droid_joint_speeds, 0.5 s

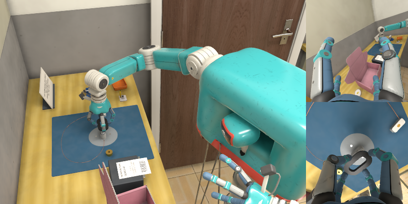R joints -4 68 5 109 -111 97 35, 321 -529 78, 0 0 -100, -93 36 0, 40, tips 0 -25 123, 43 0 123, 0 28 123, -42 0 123. L joints 25 40 -2 140 -99 54 -68, 370 117 382, 38 -92 -7, -83 -38 42, 126, tips 0 73 123, 73 0 123, 0 -73 123, -73 0 123. Torso joints 516. Base. Camera 752 407 996, -46 -63 -62, -80 59 0

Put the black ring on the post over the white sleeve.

[0.00, -0.02, -0.01, -0.05, -0.02, -0.02, 0.02, 0.80, 0.000, 0.000, 0.000, 0.000, 0.000, 0.000, 0.000, 0.000, 0.000, 0.000, 0.000, 0.000, 0.00, 0.00, 0.00, 0.00, 0.00, 0.00, 0.00, 0.00, 0.000, 0.000, 0.000, 0.000, 0.000, 0.000, 0.000, 0.000, 0.000, 0.000, 0.000, 0.000, 0.000, 0.000, 0.000, 0.000]
